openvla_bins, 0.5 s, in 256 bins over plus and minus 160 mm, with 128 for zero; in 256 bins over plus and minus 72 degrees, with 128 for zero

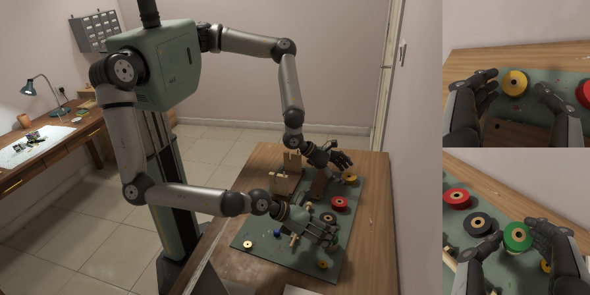R 314 246 876, 90 40 19, 10 24 -97, 41, tips 0 -30 144, 23 22 145, 0 29 147, -23 31 147. L 461 95 1109, 84 54 9, -37 67 -65, 62, tips 0 41 145, 23 -39 147, 0 -39 147, -23 -39 147. Base. Camera 762, -15 -85 -51

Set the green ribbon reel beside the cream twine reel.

128 129 129 128 128 128 53 128 122 130 128 128 128 128 132 129 128 134 129 128 128 128 128 128 128 126 128 128 128 128 128 128 128 128 128 128 128 128 128 128 128
